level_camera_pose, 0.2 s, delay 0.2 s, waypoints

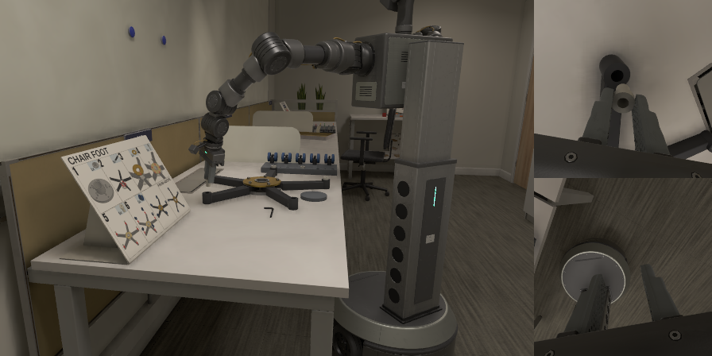R 609 95 2082, 0 100 1, 84 0 54, 38. L -213 329 1361, -17 96 24, -55 -29 78, 22. Base. Camera 429, 0 24 97, 100 0 0
R652524770500600501584500554038 L447582590483596524445471578022 B500500500

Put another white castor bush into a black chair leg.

L446583589484596524444471578000
